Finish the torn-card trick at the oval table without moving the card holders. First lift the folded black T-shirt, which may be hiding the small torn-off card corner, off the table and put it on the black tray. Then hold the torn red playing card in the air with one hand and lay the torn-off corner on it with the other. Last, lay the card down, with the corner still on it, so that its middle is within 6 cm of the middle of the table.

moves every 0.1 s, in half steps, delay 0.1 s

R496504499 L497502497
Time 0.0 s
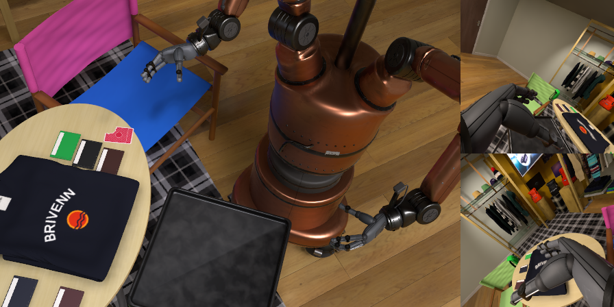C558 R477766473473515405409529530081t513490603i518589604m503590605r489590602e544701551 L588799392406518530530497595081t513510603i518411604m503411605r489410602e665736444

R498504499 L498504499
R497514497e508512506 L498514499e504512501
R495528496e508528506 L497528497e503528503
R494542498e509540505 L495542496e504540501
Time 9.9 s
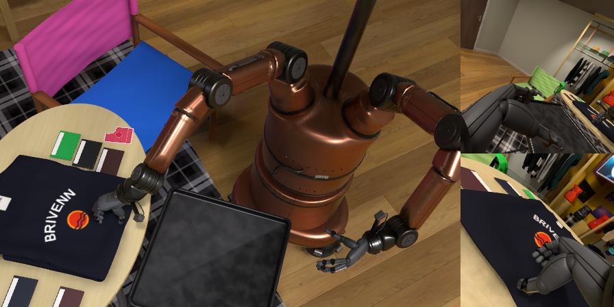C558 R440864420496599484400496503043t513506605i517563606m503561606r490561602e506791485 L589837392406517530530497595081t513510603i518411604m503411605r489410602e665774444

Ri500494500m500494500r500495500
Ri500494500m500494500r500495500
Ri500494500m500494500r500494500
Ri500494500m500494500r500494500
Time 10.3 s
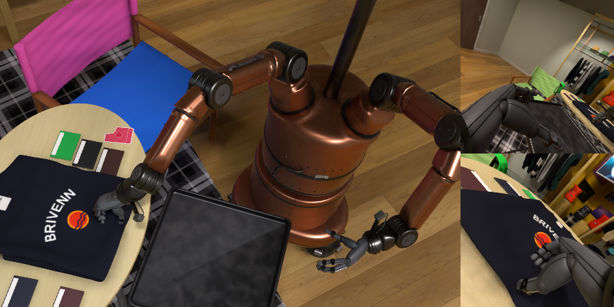C558 R440864420496599484400496503037t513506605i517555606m503555606r490556602e506791486 L588837392406517530530497595081t513510603i518411604m503411605r489410602e665774444

Ri500494500m500494500r500494500
Ri500494500m500493499r500494500
Ri500493500m500493499r500494500
R498514496i500493500m500493499r500494500
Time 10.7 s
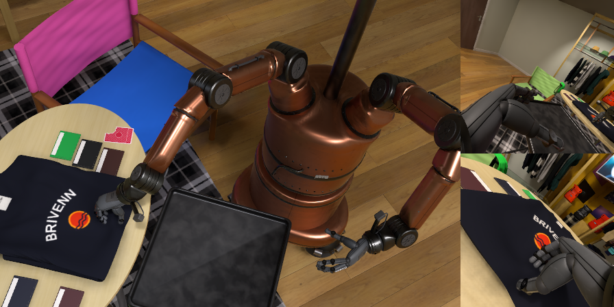C558 R440864420495599484400496503030t513506605i517548606m503549606r490549603e506791485 L588837392406517530530497595081t513510603i518411604m503411605r489410602e665774444

Ri500493499m500494500r500494499
R497512497i500493498m500494499r500494499
Rm500494499r500494500
Rt500513499i500496498m500497498r500495500
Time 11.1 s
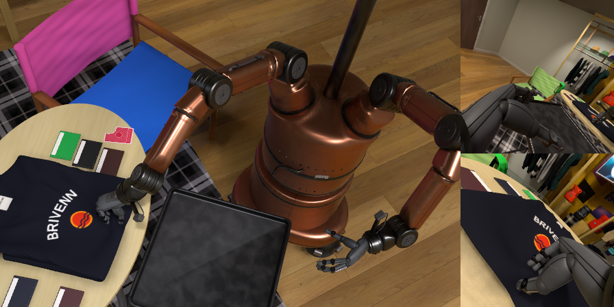C558 R440864420495599484400496503023t514505605i517540605m503542606r489542602e506791486 L589837392406517530530497595081t513510603i518411604m503411605r489410602e665774444

Rt501532494i499488494m501493496
R498512496t503548484i497479488m501488493
Rt504547478i497478485m501486492
Rt504539479m501488494
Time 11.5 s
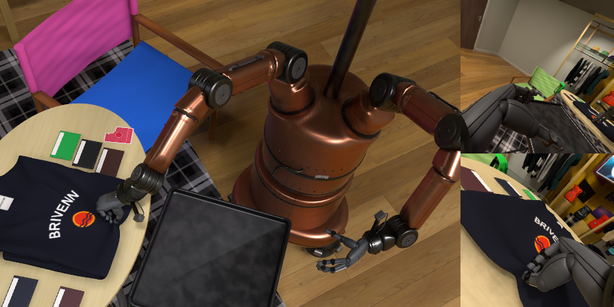C558 R440865420495599485400496502000t514522604i517533602m504535602r489538602e506791485 L589837392406517530530497595081t513510603i518411604m503411605r489410602e665774444

Rt504540478
R497512497t504540477
Rt504541477
hold
hold
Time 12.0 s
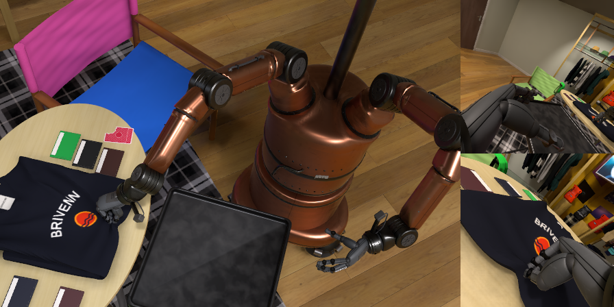C558 R440865420495599484400496502000t515524603i517534603m504535603r490537602e506791485 L588837392406517530530497595081t513510603i518411604m503411605r489410602e665774445

Rt504541476
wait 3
R495504496
hold
hold
R497506497
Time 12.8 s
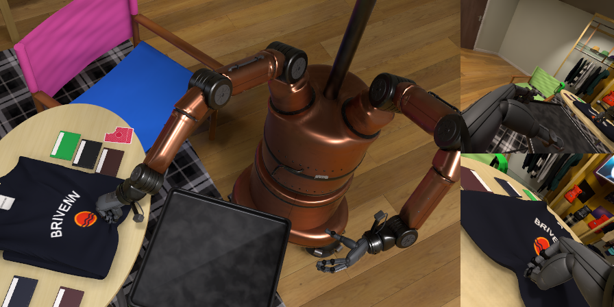C558 R440865420495599485400496502000t515524603i517535603m504535603r490538602e506791485 L588837392406517530530497595081t513510603i518411604m503411605r489410602e665774445

hold
R497504497
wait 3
R497510497t504541477
R497512497t503533485i498489493m500499498r499508502
R494508498t499506500i501515504m499523504r497526503
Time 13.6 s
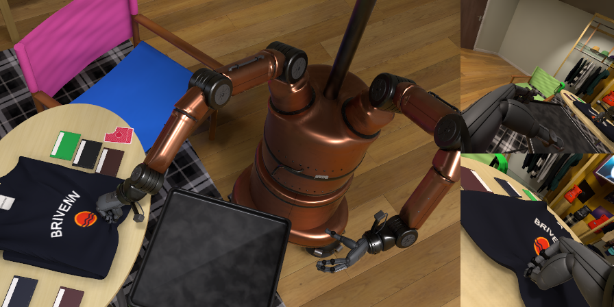C558 R440865420495599485400495502000t515524603i517535603m504535603r490538602e506791485 L588837392406517530530497595081t513510603i518411604m503411605r489410602e665774445

R491504498t498479502i501536505m499542503r498539501
R488500498t498471500i502544501m500538501r500534500
R484496500t498464499i499535499m502530498r502526497
R484492500t499473496i499517497m503523495r503516496
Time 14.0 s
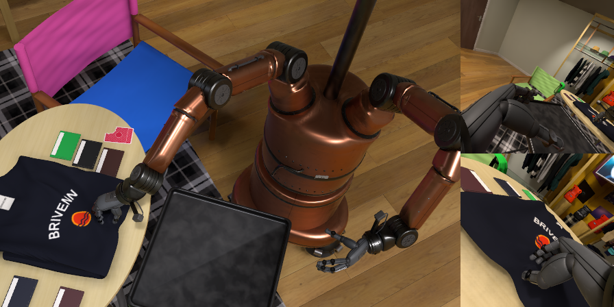C558 R439864420495599485400496503040t513513606i519564608m502567607r488570604e506791486 L588837392406517530530497595081t513510603i518411604m503411605r489410602e665774444

R486490498t500489498i498507498m501510498r501506498
R490492497t500502500i499502499m500501500r500501500
R491496498t500507502i500501500m499495502
Rt500507501i500499500
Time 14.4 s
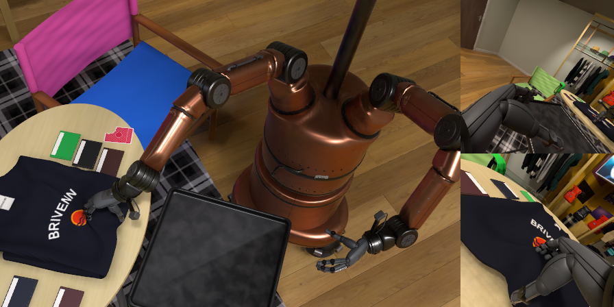C558 R437862420495599485400496502078t513493603i517582605m504585604r490583602e505792486 L588837392406517530530497595081t513510603i518411604m503411605r489410602e665774445

Rr500499500
Rm500499500
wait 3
R495506496
R494510498
